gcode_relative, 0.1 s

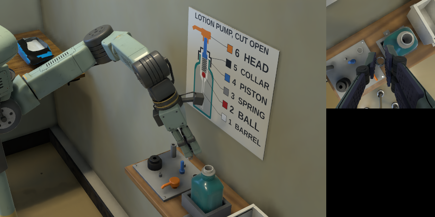R 421 -540 179, 25 -32 -91, -79 -61 0, 15. Camera -367 -1035 871, 68 51 -53, 60 -80 0

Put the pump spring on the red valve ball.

G91 G1 X-3.7 Y-16.2 Z7.7 A0.1 B0.0 C-1.7 S10.8
